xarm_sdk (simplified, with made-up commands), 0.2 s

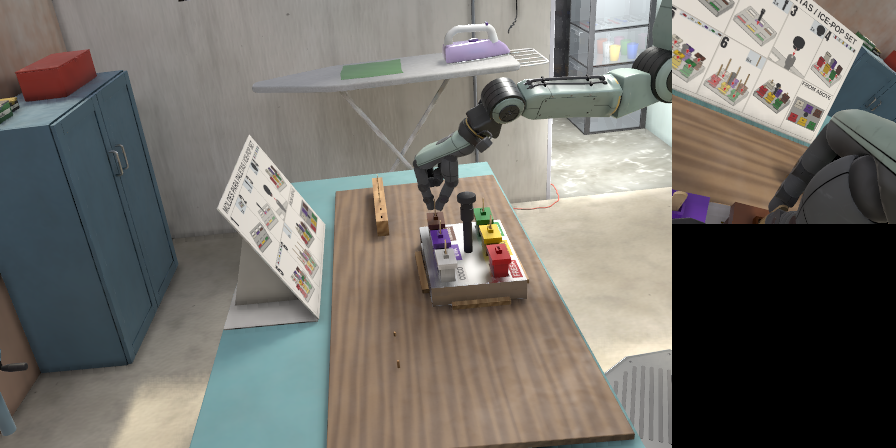R 586 273 133, 9 1 -100, 100 0 9, 0, tips 19 46 148, 22 62 150, 8 54 75, -14 52 68. Base. Camera 205 1487 724, 41 -80 -44, -91 -40 -12
arm.set_servo_cartesian([586.2, 272.8, 133.0, 174.8, -0.6, 90.1])
arm.set_gripper_position(0)
arm.move_thumb(19.5, 45.8, 148.0)
arm.move_index(22.4, 61.6, 150.1)
arm.move_middle(8.3, 54.4, 75.4)
arm.move_ring(-13.6, 52.2, 67.6)
base.move(0.0, 0.0, 0.0)

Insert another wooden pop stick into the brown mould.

arm.set_servo_cartesian([586.4, 273.0, 124.1, 174.6, -0.8, 90.1])
arm.move_thumb(20.8, 54.0, 145.7)
arm.move_index(24.4, 52.0, 146.5)
arm.move_middle(8.3, 54.0, 75.6)
arm.move_ring(-13.5, 52.3, 67.6)
base.move(-0.1, 0.0, 0.0)
